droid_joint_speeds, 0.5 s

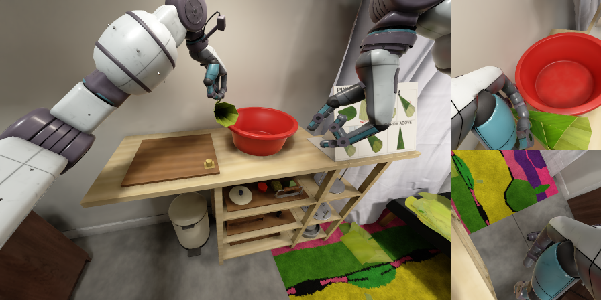R joints 138 61 -74 118 -60 109 25, 587 -234 223, 33 48 -81, -70 -45 -56, 15, tips 22 33 153, 23 83 155, 9 54 93. L joints 121 24 -52 85 72 -101 31, 822 33 231, -25 0 -97, -89 40 22, 0, tips 25 -49 132, 29 -66 135, 9 -56 78. Torso joints 278. Base. Head 0 36. Camera 266 0 403, 81 0 -58, 0 -100 0

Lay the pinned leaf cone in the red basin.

[0.00, 0.00, 0.00, 0.00, 0.00, 0.00, 0.00, 0.87, 0.000, 0.000, 0.000, 0.000, 0.000, 0.000, 0.000, 0.000, 0.000, 0.00, 0.00, 0.00, 0.00, 0.00, 0.00, 0.00, 1.00, 0.000, 0.000, 0.000, 0.000, 0.000, 0.000, 0.000, 0.000, 0.000, 0.000, 0.034, -0.020, -0.068, 0.00, 0.00]
